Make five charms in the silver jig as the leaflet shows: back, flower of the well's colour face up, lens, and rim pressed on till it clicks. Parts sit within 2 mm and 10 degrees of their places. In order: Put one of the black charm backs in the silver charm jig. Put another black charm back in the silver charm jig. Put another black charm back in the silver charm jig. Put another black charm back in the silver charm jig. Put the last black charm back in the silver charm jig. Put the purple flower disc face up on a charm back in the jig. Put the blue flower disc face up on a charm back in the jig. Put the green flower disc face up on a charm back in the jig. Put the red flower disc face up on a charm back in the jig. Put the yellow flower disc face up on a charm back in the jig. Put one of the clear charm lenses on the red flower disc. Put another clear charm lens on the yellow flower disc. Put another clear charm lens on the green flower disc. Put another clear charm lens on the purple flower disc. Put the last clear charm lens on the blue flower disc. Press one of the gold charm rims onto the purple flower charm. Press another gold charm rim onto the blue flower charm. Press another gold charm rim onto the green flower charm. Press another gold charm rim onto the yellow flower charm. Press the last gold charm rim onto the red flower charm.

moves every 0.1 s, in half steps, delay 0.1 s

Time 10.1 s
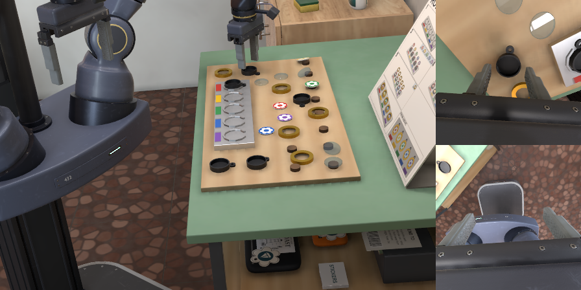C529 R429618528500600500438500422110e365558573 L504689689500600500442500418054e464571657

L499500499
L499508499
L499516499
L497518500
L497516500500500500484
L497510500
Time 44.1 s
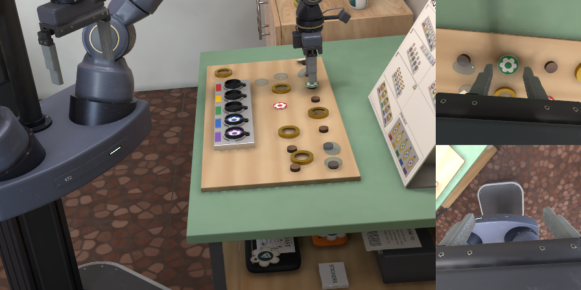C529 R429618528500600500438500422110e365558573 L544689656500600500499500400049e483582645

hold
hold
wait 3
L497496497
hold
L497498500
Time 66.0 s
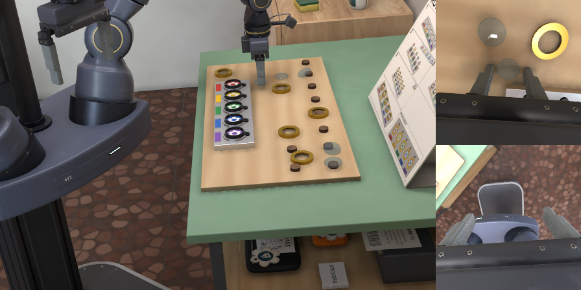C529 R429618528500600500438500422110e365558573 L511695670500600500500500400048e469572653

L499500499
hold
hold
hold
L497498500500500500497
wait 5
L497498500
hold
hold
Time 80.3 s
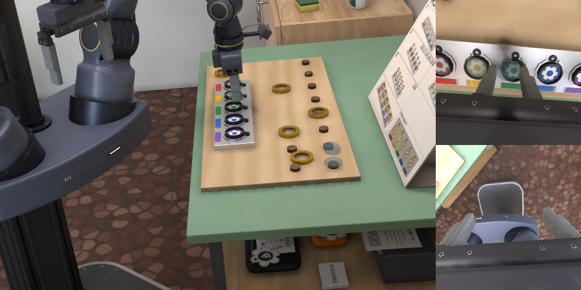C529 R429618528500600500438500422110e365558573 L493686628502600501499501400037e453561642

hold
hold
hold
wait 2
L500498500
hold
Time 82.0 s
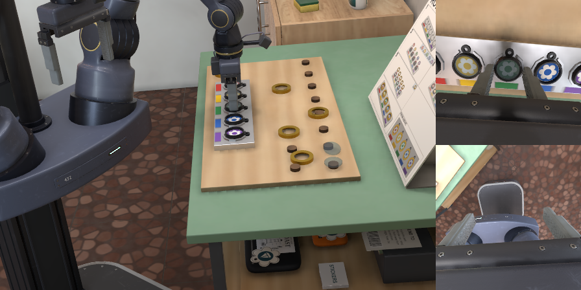C529 R429618528500600500438500422110e365558573 L492689627500600501499500400049e456562640

hold
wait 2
L500486497
L506476492500502500500
L521480473503510500500e506502498
L541490453505516503500
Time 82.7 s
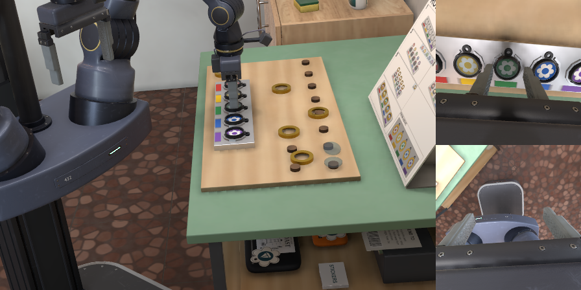C529 R429618528500600500438500422110e365558573 L494686625500600501497501400049e455562641

L557496438508522506500
L562498429510524505500
L565498426510526505500
L562498429508526506500
L564498427508528506500
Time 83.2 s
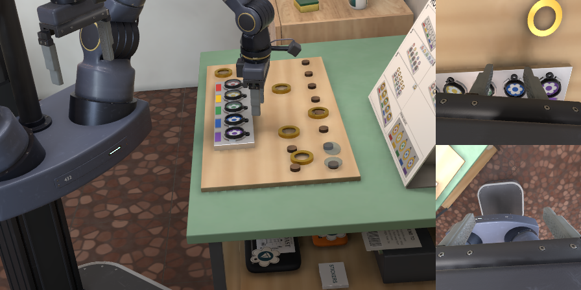C529 R429618528500600500438500422110e365558573 L510685608496599509476508403049e469569625

L565498426508528506500
L564498430507526507500
L564498430507526507500
L565498429507526507500
L565500429508526509500
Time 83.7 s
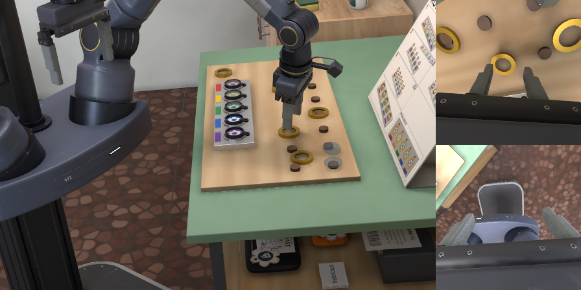C529 R429618528500600500438500422110e365558573 L528685588492598518451512413049e482582610

L562502431508526509500
L556504439507526507500
L547510450505522509500
L533516468504518507500
L518518484503514503500
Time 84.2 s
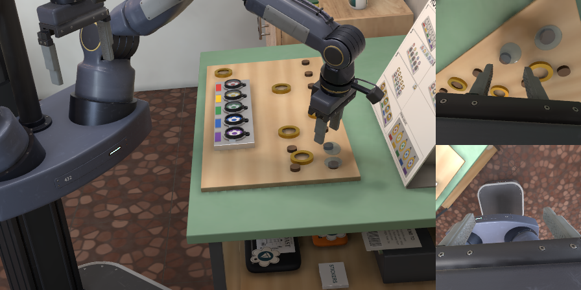C529 R429618528500600500438500422110e365558573 L544687572487595527432511428049e491603596

L506514495501508501500
L500506500
hold
hold
hold
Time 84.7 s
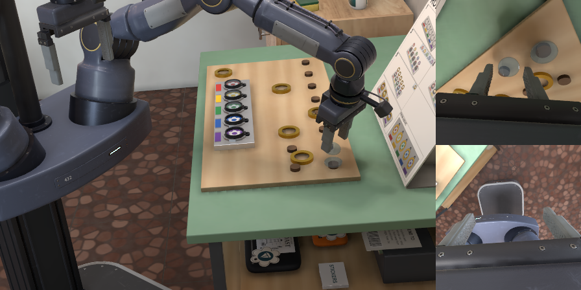C529 R429618528500600500438500422110e365558573 L545690571487595529428511431049e492606595

L496506504500506503500
L494514505500510506500
L494516505501508504500
L496514504501502501485
L496510504
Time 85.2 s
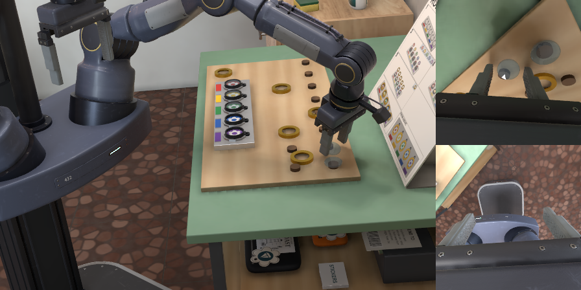C529 R429618528500600500438500422110e365558573 L545693572486594530424509435049e493608595

hold
hold
hold
hold
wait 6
L497484497
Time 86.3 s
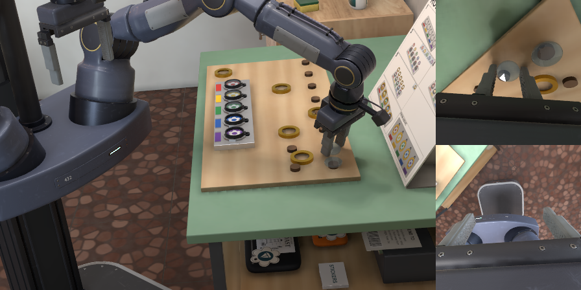C529 R429618528500600500438500422110e365558573 L545694572486594530425509435037e493608595

L493468495499500499500
L473456500495500497500
L448454511492498497500
L425464524489498494500
L410482537488498492500
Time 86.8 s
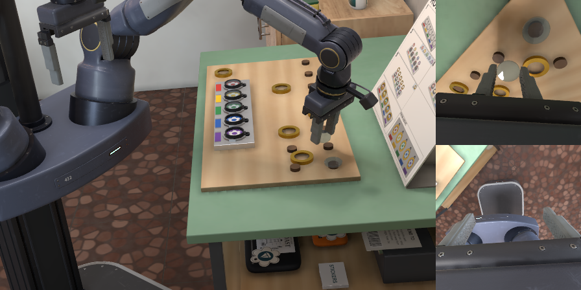C529 R429618528500600500438500422110e365558573 L535685574489596524425508434037e486591601

L403492544486498494500
L401498545486498496500
L403500544488496495500
L404500543486496494500
L408500541486498494500
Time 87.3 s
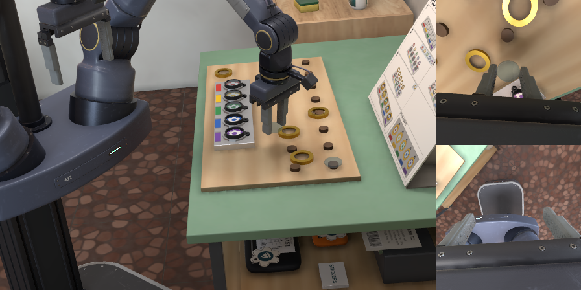C529 R429618528500600500438500422110e365558573 L509684585495599511428504431037e471571618

L414502539488498495500
L429504531489498497500
L446508524490498495500
L467510514493498498500
L483508507497500500500
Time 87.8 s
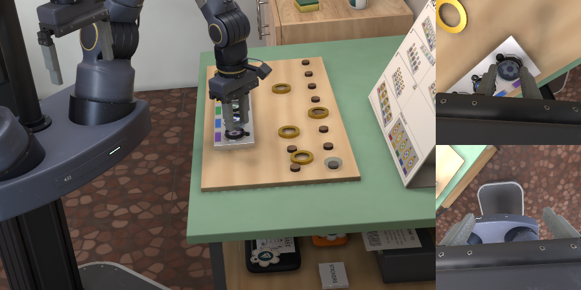C529 R429618528500600500438500422110e365558573 L493686592500600501429500430037e463565628

L493504504
hold
hold
L497506500499500499500
L497510500
L497510500
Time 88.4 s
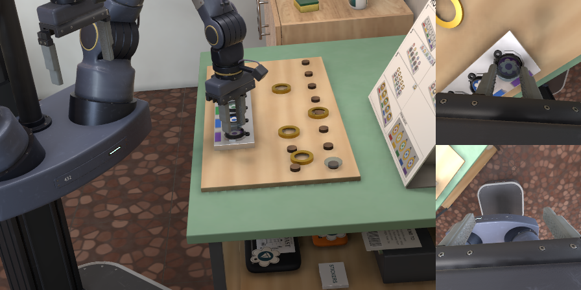C529 R429618528500600500438500422110e365558573 L492688593500600500429500430037e463565627

L497504500500500500512
hold
hold
hold
hold
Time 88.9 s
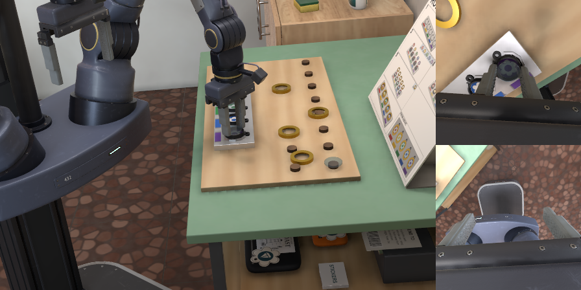C529 R429618528500600500438500422110e365558573 L492689593500600500429500430049e464566627

hold
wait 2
L503488497500498500500
L510478491500494500500
L533478476500486500500
L555488459500480500500
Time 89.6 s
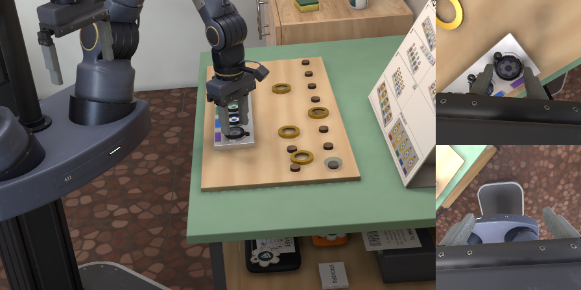C529 R429618528500600500438500422110e365558573 L494686591500600500431500427049e464565627

L574496445500472500500
L584498438500466500500
L584498438500464500500
L584498438500464497500
L584498438500464497500
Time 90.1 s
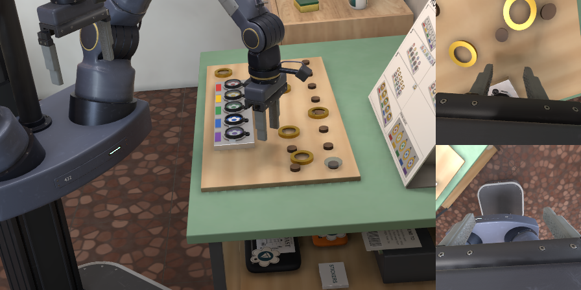C529 R429618528500600500438500422110e365558573 L515685576499600500455500411049e474574613

L586498437499464499500
L581502441499464499500
L573504446499466499500
L559506455499470499500
L547510466499472499500
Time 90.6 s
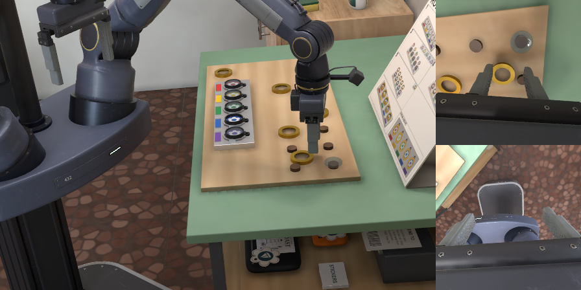C529 R429618528500600500438500422110e365558573 L538686560500600500487500401049e483589599

L527512482499482499500
L512510492500490497500
L503504497
L499500499500498500500
hold
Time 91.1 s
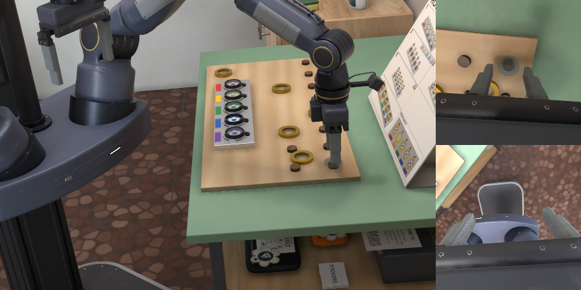C529 R429618528500600500438500422110e365558573 L543689556500600500500500400049e485594596

hold
L497506500
L496514501
L496518501
L497516500500500500485
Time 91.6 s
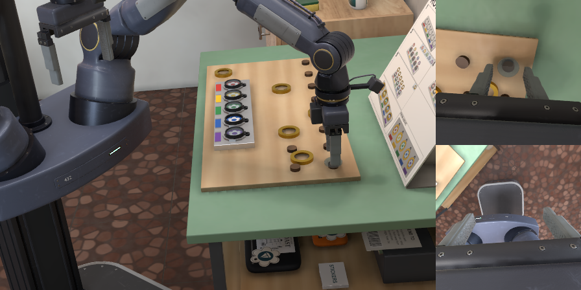C529 R429618528500600500438500422110e365558573 L543691556500600500500500400049e486595595

L497510500
L499502501
L499500501
hold
hold
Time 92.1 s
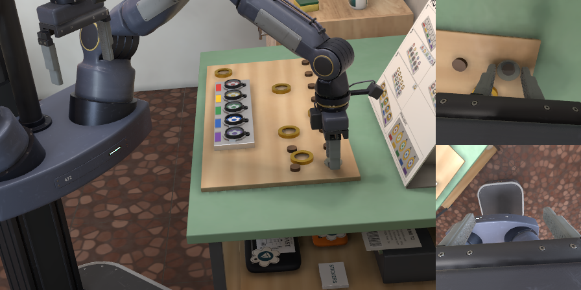C529 R429618528500600500438500422110e365558573 L543693556500600500500500400037e486596595

hold
hold
L496484504
L490468509
L474460525
L455460546
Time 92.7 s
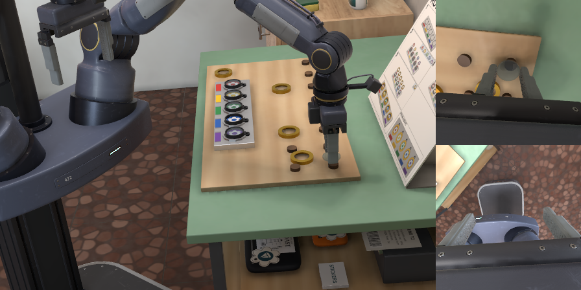C529 R429618528500600500438500422110e365558573 L540688559500600500500500400037e484591597

L438470563
L429484574
L425494578
L425498581
L423498579
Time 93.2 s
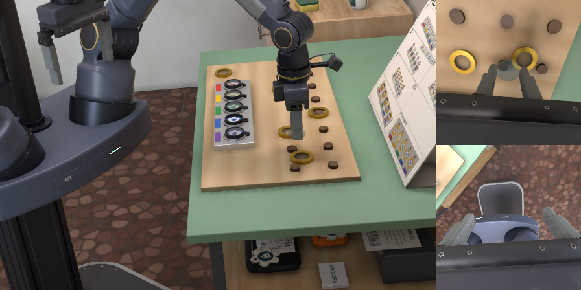C529 R429618528500600500438500422110e365558573 L522684578500600500500500400037e473574612

L422498580
L425498581
L426498579
L428500575
L432502568
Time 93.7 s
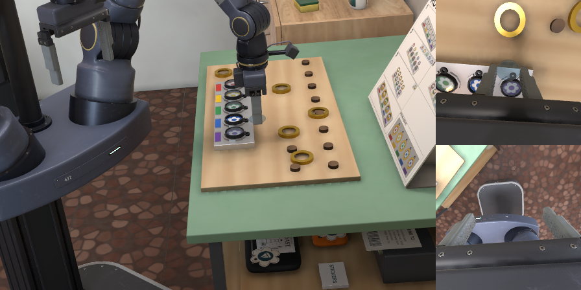C529 R429618528500600500438500422110e365558573 L502684600500600500500500400037e462564627

L443506556
L458508543
L474510528
L486508515
L493504504
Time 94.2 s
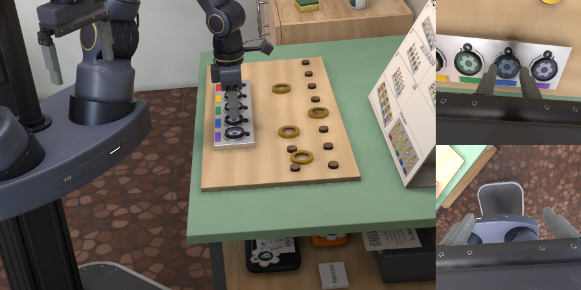C529 R429618528500600500438500422110e365558573 L492687610500600500500500400037e457562634

L496500501
hold
hold
L497504500
L497508500
L497508500
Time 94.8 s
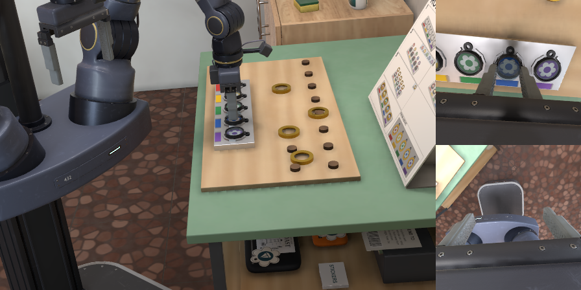C529 R429618528500600500438500422110e365558573 L492688610500600500500500400037e458563633

L500504500499500499512
hold
hold
hold
L497500500
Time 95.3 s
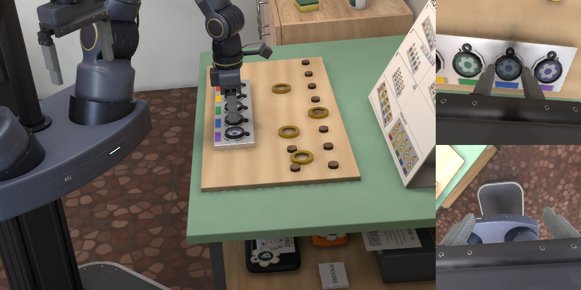C529 R429618528500600500438500422110e365558573 L492689610500600500500500400049e459563632

hold
hold
hold
L500486497500504500500
L506476492500508500510
L520480471500516500500
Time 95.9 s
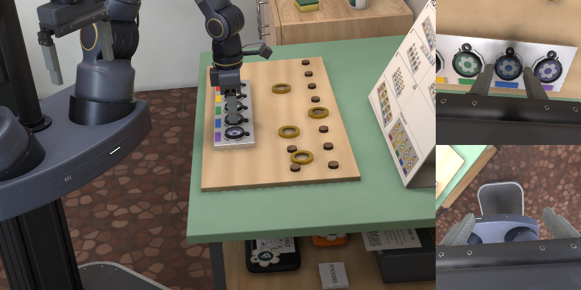C529 R429618528500600500438500422110e365558573 L492687609500600500498500400049e457562633

L538490450500528500500
L552496435500538500500
L558498427500544500500
L558498424500548500500
L560498423500550500500
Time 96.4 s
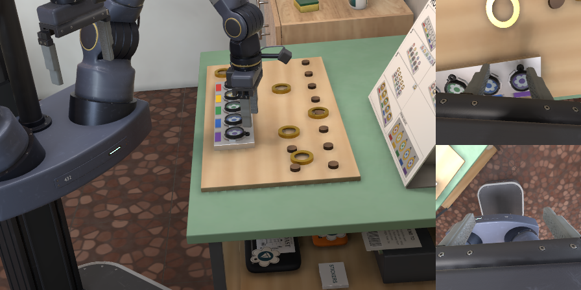C529 R429618528500600500438500422110e365558573 L505685594500600500466500406059e467568623

L558498424499548499500
L560498423499548499500
L557504428499548499500
L553508434499548499500
L540514448501542499500
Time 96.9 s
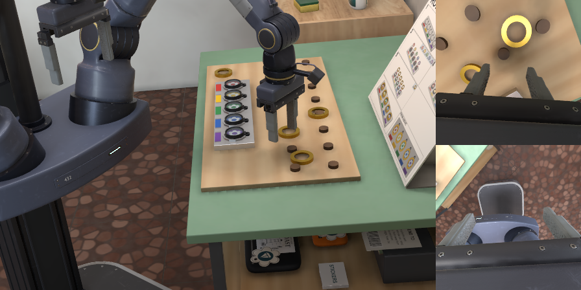C529 R429618528500600500438500422110e365558573 L522686573500600500428500431059e478578613

L526520463501534499500
L515520481499524499500
L506514492499514499500
L500506497499506499500
hold
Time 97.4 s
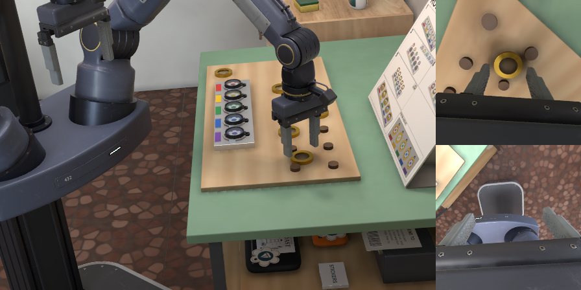C529 R429618528500600500438500422110e365558573 L527691566500600501413500450059e483584609

L499498501
hold
hold
L499506501
L499514501
L499516501
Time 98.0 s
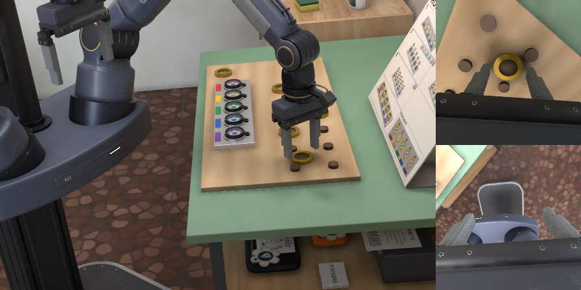C529 R429618528500600500438500422110e365558573 L527692566500600500413500451059e483585609

L499516501500500500481
L497510500
L497504500
hold
hold
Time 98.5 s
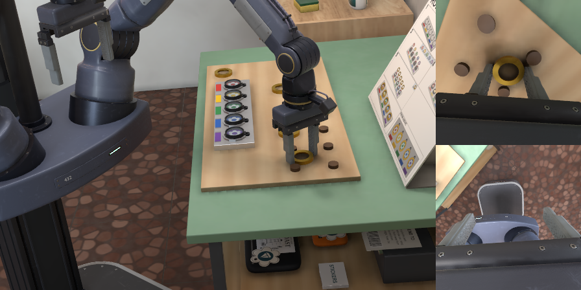C529 R429618528500600500438500422110e365558573 L527695566500600500413500451049e484586608

hold
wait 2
L497484503
L491468505500498500500
L476456516500494500500
L459454529500490500500
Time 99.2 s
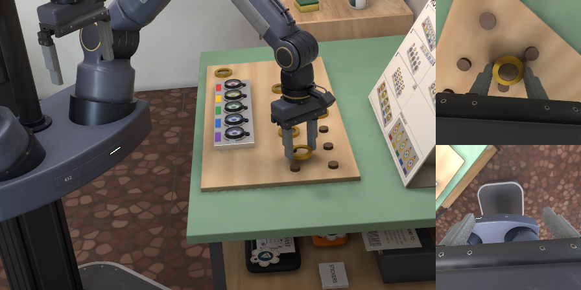C529 R429618528500600500438500422110e365558573 L525690568500600500414500449049e481582611

L441462545500488500500
L426476555501488501500
L419488559501486501500
L417496560500484500500
L422500559500484500500
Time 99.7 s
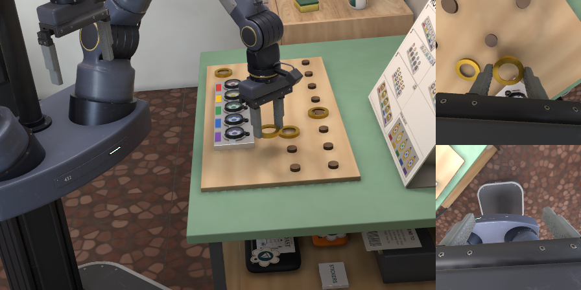C529 R429618528500600500438500422110e365558573 L506684582500600500421500438049e469569622

L429502553501486501500
L441506542501488501500
L456508531500490500500
L472510520500492500500
L485510510
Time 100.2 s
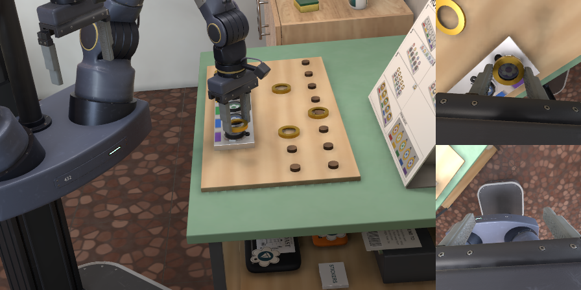C529 R429618528500600500438500422110e365558573 L492686592500600500429500430049e462565628

L493506504
hold
hold
L499502501
L499508501
L497512500
